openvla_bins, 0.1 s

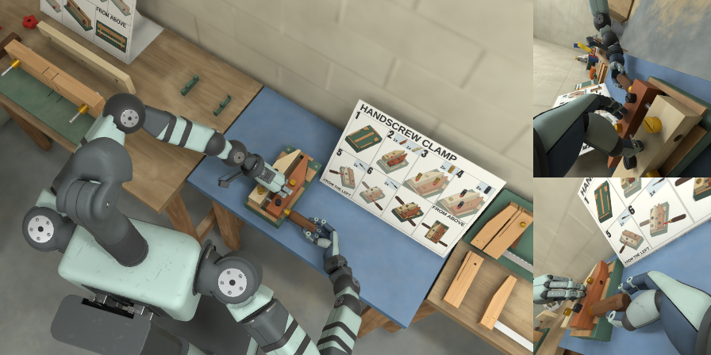R 119 138 1369, -82 -52 23, 53 -57 63, 24, tips 12 21 104, 20 58 105, 6 58 105, -8 34 55. L 29 25 1385, 23 15 96, -81 -52 28, 48, tips 12 -9 105, 20 -70 105, 6 -70 105, -8 -34 55. Base. Camera 2215, 0 -41 -91

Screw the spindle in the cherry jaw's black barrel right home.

128 128 128 94 105 138 26 128 128 128 128 128 128 128 128 128 128 128 127 128 128 128 128 128 128 154 128 128 128 128 128 128 128 128 128 128 128 128 128 128 128
